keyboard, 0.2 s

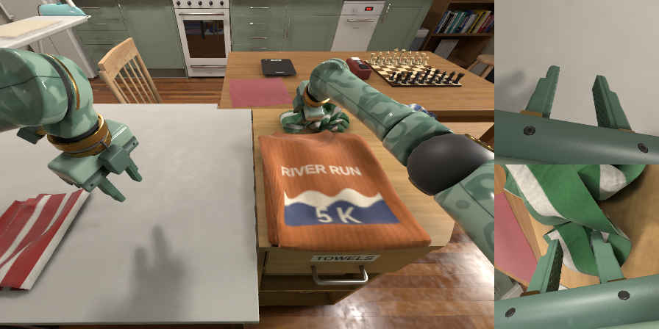R 171 369 584, -11 83 54, 14 55 -82, 33. L -239 314 246, -1 100 10, 35 -9 93, 39. Base. Head 0 46. Camera 1169, 0 72 70, 100 0 0

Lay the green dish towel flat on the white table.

R> f3
